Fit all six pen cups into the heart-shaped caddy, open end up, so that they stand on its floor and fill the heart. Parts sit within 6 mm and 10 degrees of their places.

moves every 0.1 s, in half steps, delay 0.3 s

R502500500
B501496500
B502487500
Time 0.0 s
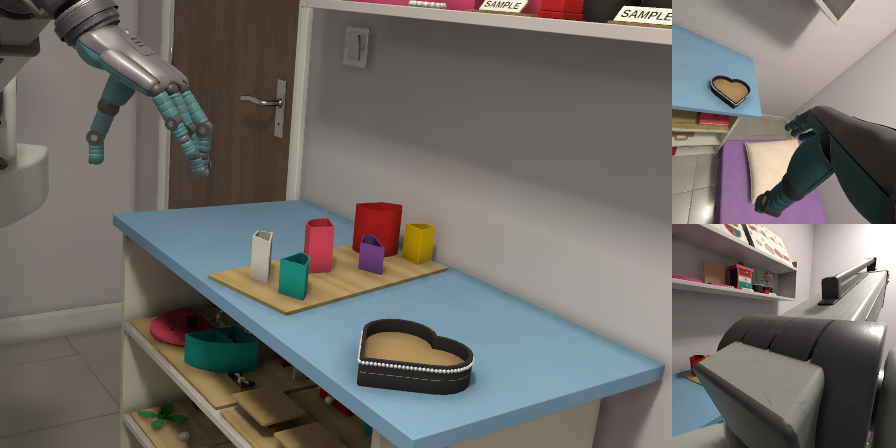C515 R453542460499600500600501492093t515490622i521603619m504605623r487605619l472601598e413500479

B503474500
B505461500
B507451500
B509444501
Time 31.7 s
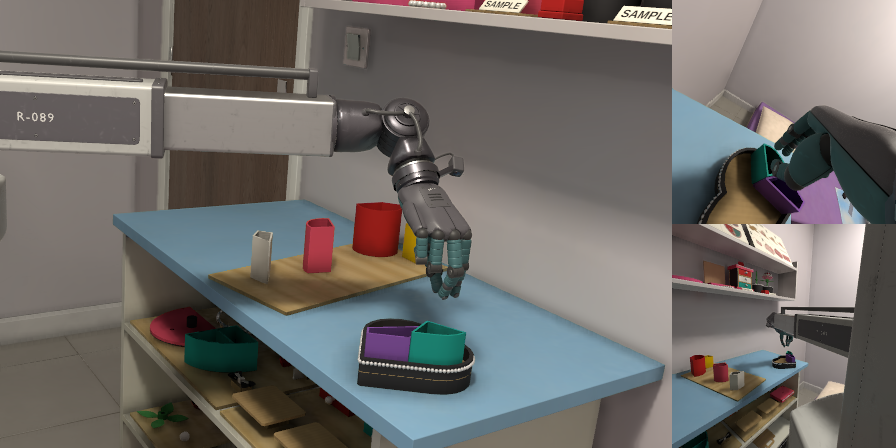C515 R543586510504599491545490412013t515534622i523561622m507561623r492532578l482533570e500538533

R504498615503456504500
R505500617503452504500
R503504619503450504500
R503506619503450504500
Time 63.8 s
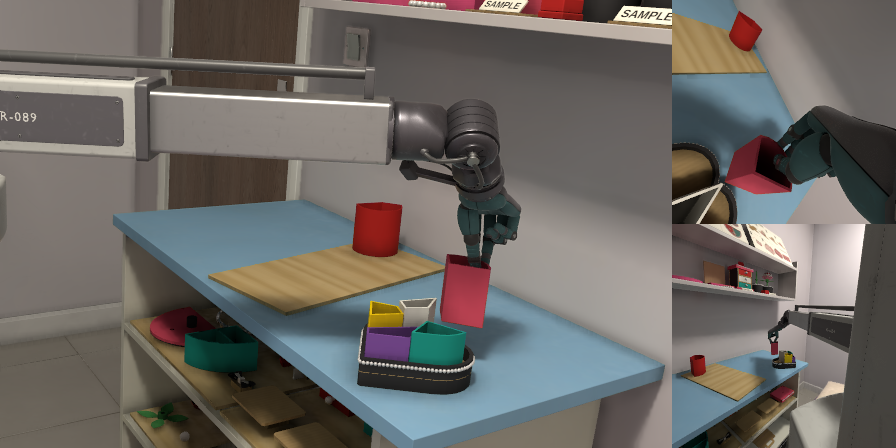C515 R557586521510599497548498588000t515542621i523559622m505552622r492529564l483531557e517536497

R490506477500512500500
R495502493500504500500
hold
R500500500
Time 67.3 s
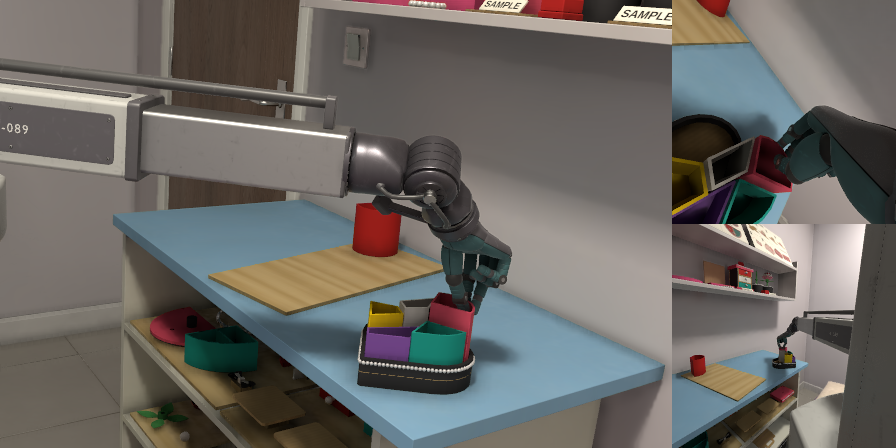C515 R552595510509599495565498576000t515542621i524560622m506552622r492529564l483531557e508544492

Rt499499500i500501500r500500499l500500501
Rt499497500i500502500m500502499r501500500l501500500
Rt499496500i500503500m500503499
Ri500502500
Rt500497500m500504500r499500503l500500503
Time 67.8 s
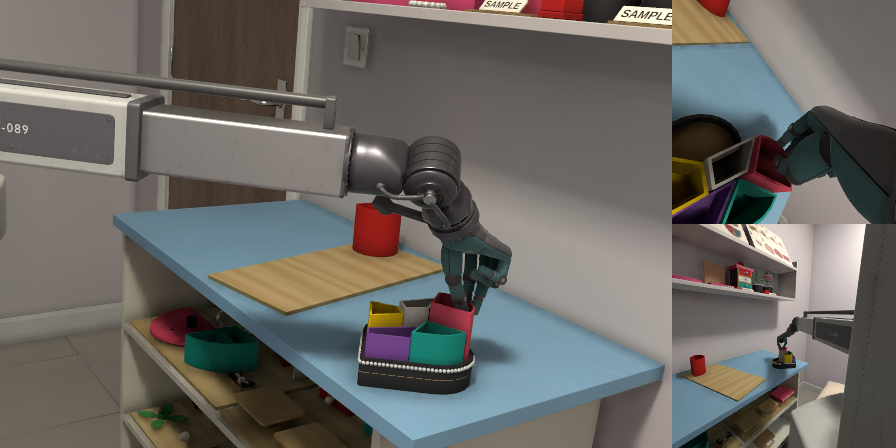C515 R552595510509599495565498576004t515540621i523562622m505554623r492529564l482531557e508544492

Rt501497501m500505501r499501506l500500504
R502492500i500501501m501504501l500500507
R502482500i500500501l500501509
R500468500t500499500i500499500r500501503l500501506
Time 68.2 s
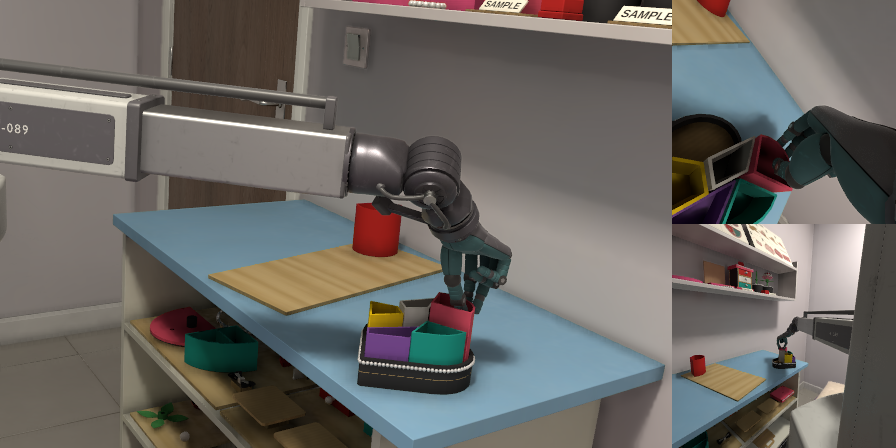C515 R552595510509599495565498576011t514536622i523564622m505559622r492529568l483531559e508544492

R500456500t500499500m500501500r500501503l500501504
R498452511t500498500m500502500r500501503
R495456527500496500500r499501503l500501502
R490464548500494502500r499501503l500501502
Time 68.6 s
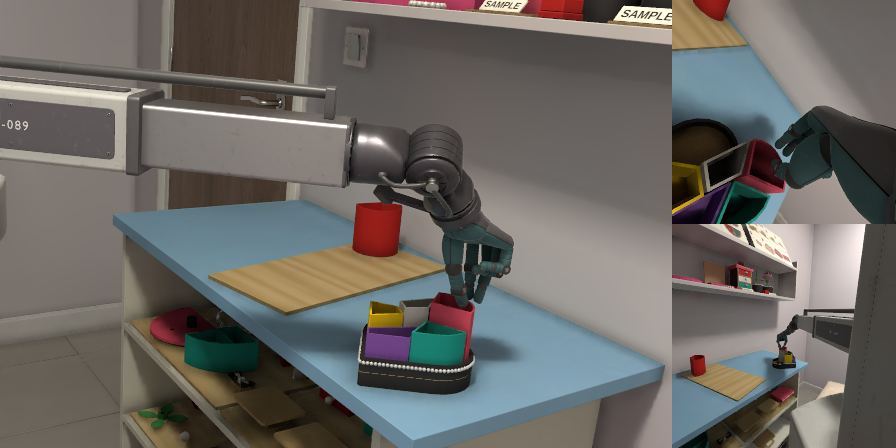C515 R552589510509599495565498576014t515534622i523563623m506561623r492530573l482532566e508539492

R487472563500492502500
R484480580500490502500r500500502l500500502
R484486590500488502500
R481492601501486504500
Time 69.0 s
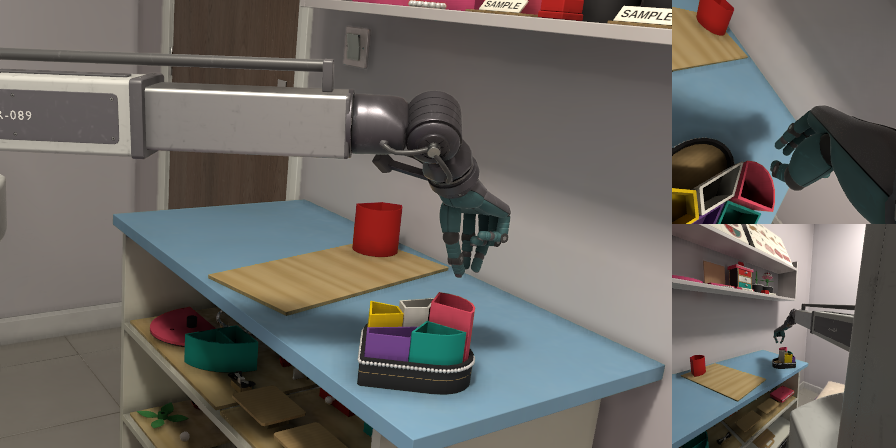C515 R550581520509600495562498578016t515532622i523563623m506563623r491532577l482533568e507532500

R479496607501486504500l501500501
R480500613501484504500
R478502616501484504500
R478506616503484504500l500500501
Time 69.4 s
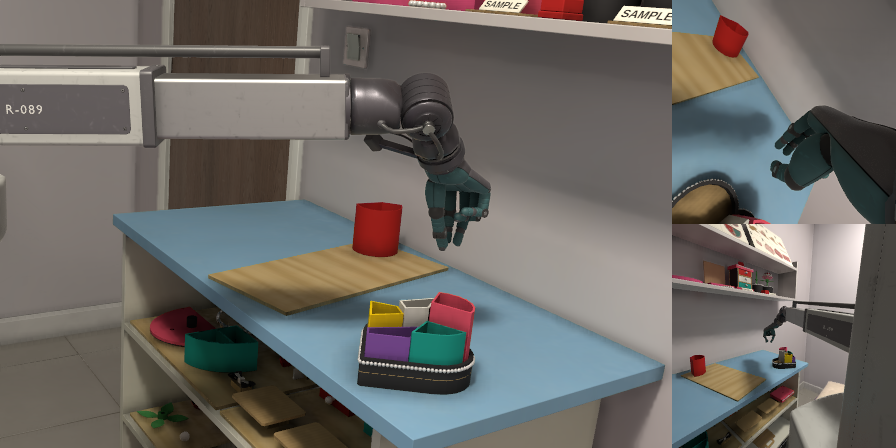C515 R546579541507600496554500584016t515532622i523563623m506563623r491532578l482532570e506530517

R478508616503482504500
R478510616503482504500r500500499
R476512618503482504500
R478512618503482504500
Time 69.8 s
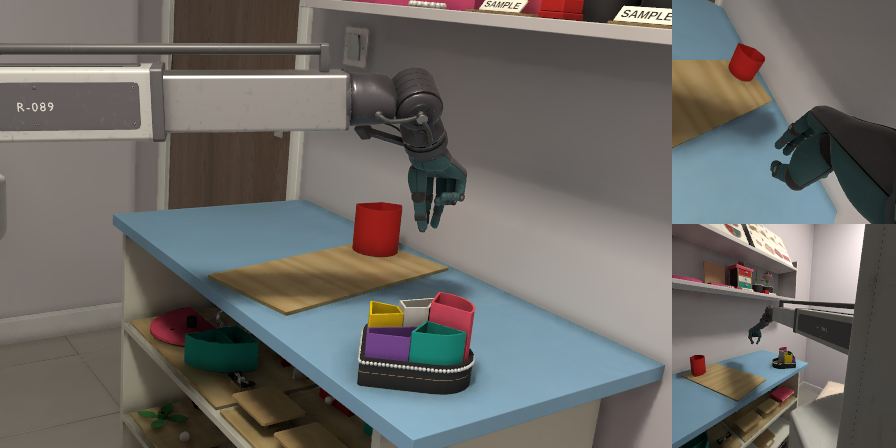C515 R541580566505600497544501590016t515532622i523563623m506563623r491532579l482532570e506530537

R478514616503482504500
R478514616502484502500
R479514611502484502500
R481514607503484504500
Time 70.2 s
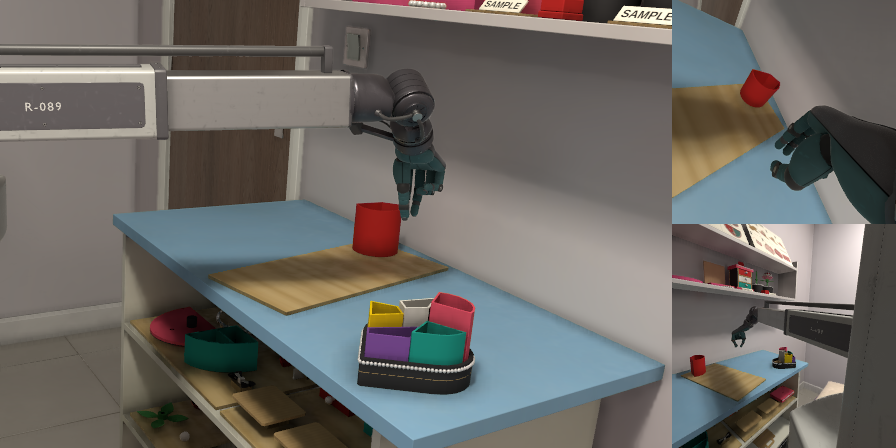C515 R536583592502600498531501595016t515532622i523563623m506563623r491532578l482532570e506533558

R481516601503486504500
R482514593502488502500
R484512582502490502500
R487512565502492502500
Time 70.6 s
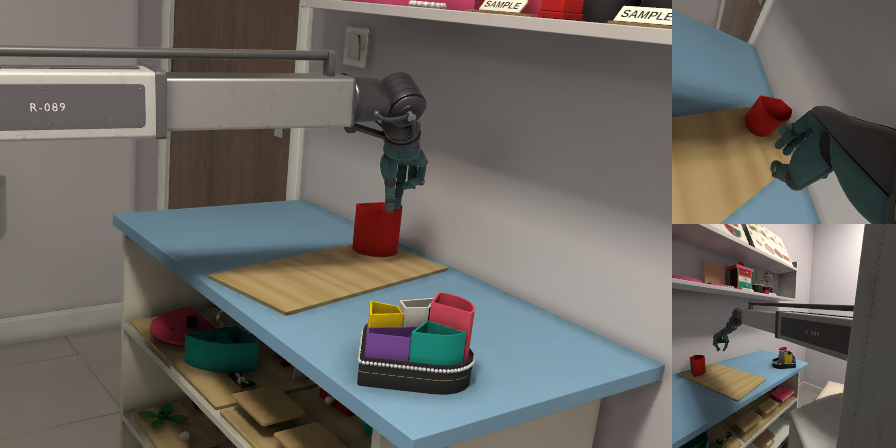C515 R532587616501600499520501598016t515532622i523563623m506563623r491532578l482532570e507536578

R491510550502494500500
R495504529
R499500508500498500500
hold
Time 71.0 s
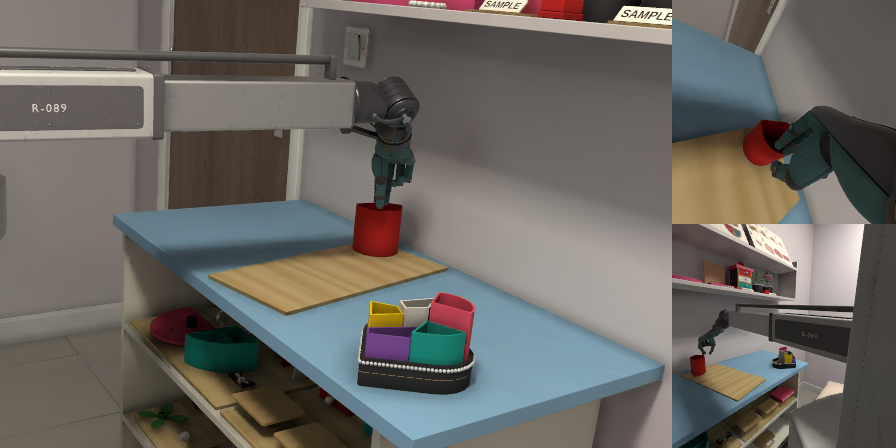C515 R529589631500600499514501599016t515532622i523563623m506563623r491532578l482532570e507538591

hold
R499506496
R499516496502500500500
R501524496
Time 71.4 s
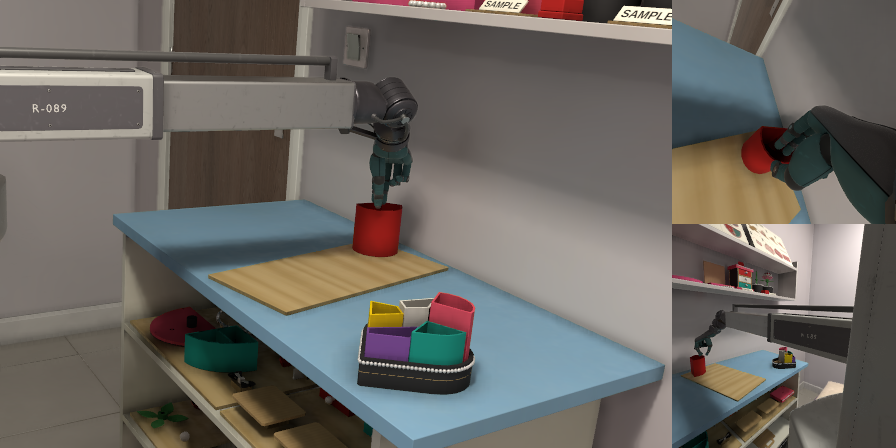C515 R528590632500600499513501599016t515532622i523563623m506563623r491532578l482532570e507538592

R501528496
R502524498
R502516498t500502500m500498500
Rt500506500i500497500m500495500
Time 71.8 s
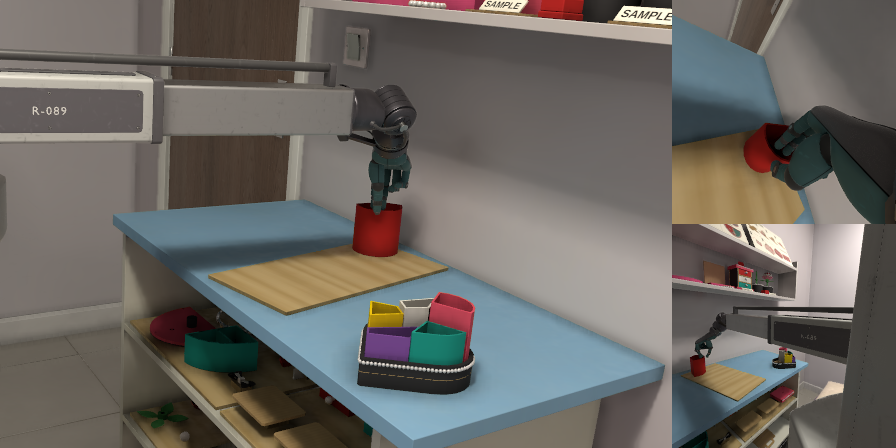C515 R528594632500600500513500599016t515532622i523563623m506563623r491532578l482532570e507543591

Rm500495500
Ri500497500m500496500
Ri500497500
Rt500501499i501500500
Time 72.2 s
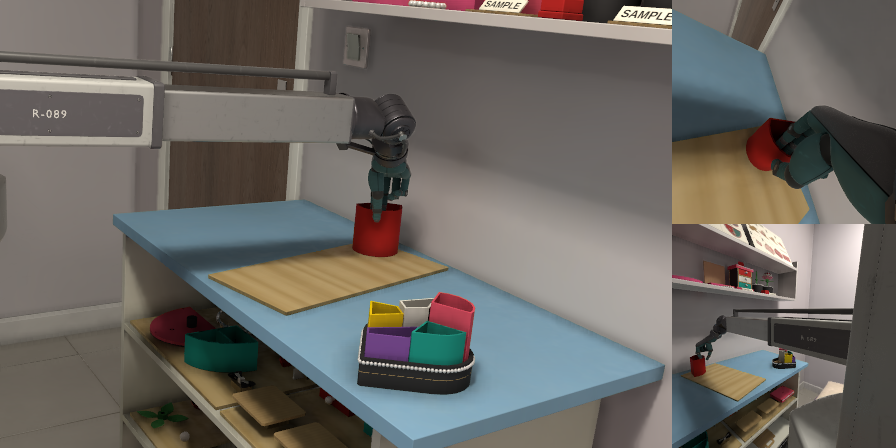C515 R528596632500600500513500599008t515537622i523561623m506559623r491532578l482532570e507544591

Rt501506498i500498500m500497499r500499498l501500499
Rt500501500i500499500m500499500r500500499l500500501
Rt500501500i500496499m500498500l500500501
Ri500499500m500499500
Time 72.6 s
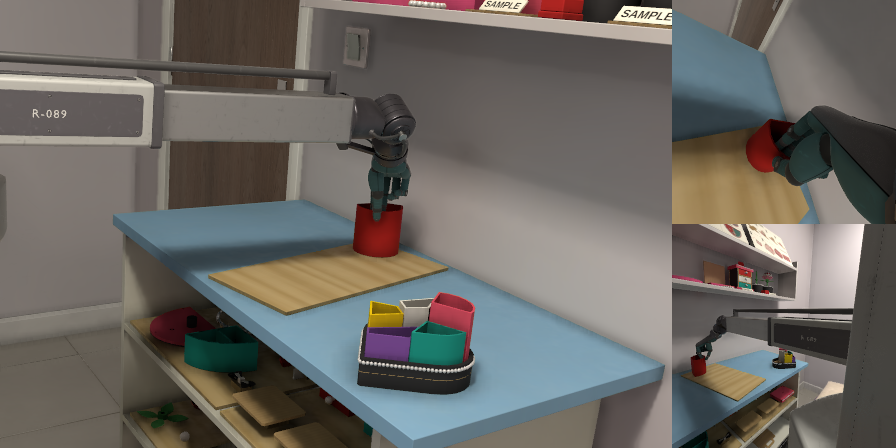C515 R528596632500600500513500599004t515540621i524559622m506557623r491531578l482532570e507544591

Rt501508497i499497499m500496498r500499498l501500499
Rt502514494i499495499m499494497r500499496l502499496
Rt502515493i499493498m499493496
Rr500499496l502499496
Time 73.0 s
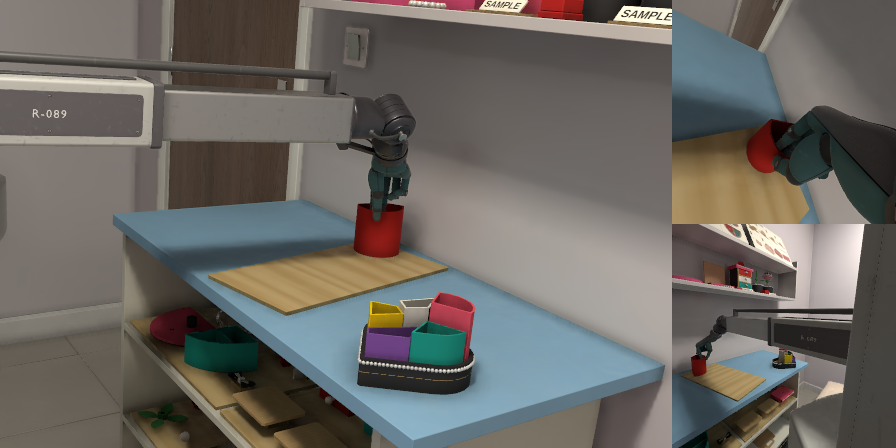C515 R528596632500600500513500599002t515540622i524558622m506555623r491531578l482532570e507544591

Ri499492498m500492497r500499496l502500496
Rr500499496l501499496
Rr500499496l501499496
Ri498494498r500499496l501500497
